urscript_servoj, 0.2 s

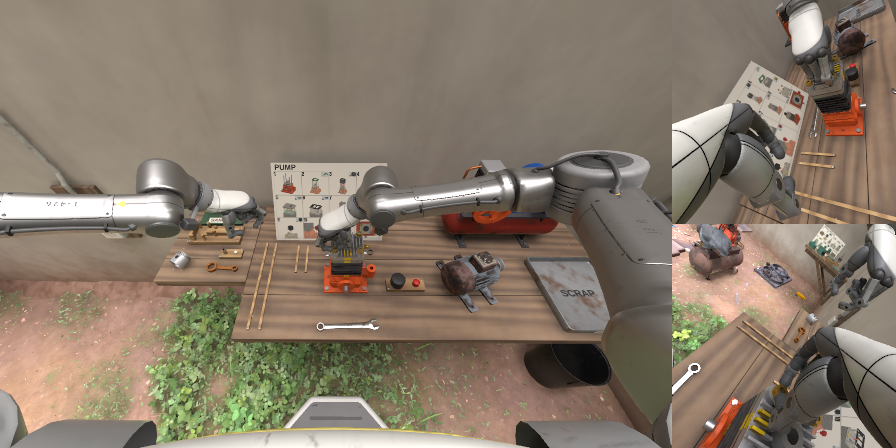R joints 72 44 -86 114 78 -41 -8, 532 5 220, 1 -4 -100, -3 100 -4, 1, tips 18 39 122, 20 64 124, 7 47 72, -11 44 64. L joints 65 80 -86 129 61 -32 24, 549 236 278, 0 0 -100, -61 79 0, 13, tips 16 -30 122, 18 -72 123, 7 -47 80, -11 -43 71. Torso joints 845. Base. Head 0 49. Camera 134 3 781, 66 0 -75, 0 -100 0
servoj([1.2500, 0.7707, -1.5022, 1.9944, 1.3652, -0.7101, -0.1383]) # right
rq_move(253) # right
set_thumb([0.018, 0.039, 0.122]) # right
set_index([0.020, 0.064, 0.124]) # right
set_middle([0.007, 0.047, 0.072]) # right
set_ring([-0.011, 0.044, 0.064]) # right
servoj([1.1301, 1.3910, -1.4924, 2.2497, 1.0682, -0.5620, 0.4137]) # left
rq_move(222) # left
set_thumb([0.016, -0.030, 0.122]) # left
set_index([0.018, -0.072, 0.123]) # left
set_middle([0.007, -0.047, 0.080]) # left
set_ring([-0.011, -0.043, 0.071]) # left
set_torso([0.845])
set_base([0.000, 0.000, 0.0000])
set_head([0.0010, 0.8499])

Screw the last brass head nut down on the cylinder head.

servoj([1.0613, 0.7697, -1.4132, 2.1118, 0.7898, -0.8782, 0.5579]) # right
rq_move(255) # right
set_thumb([0.018, 0.051, 0.117]) # right
set_index([0.022, 0.050, 0.116]) # right
set_middle([0.007, 0.047, 0.069]) # right
set_ring([-0.011, 0.045, 0.061]) # right
servoj([1.1301, 1.3912, -1.4917, 2.2517, 1.0657, -0.5639, 0.4164]) # left
rq_move(221) # left
set_thumb([0.016, -0.029, 0.122]) # left
set_index([0.017, -0.072, 0.123]) # left
set_middle([0.006, -0.048, 0.080]) # left
set_ring([-0.011, -0.043, 0.072]) # left
set_base([0.000, 0.000, -0.0001])
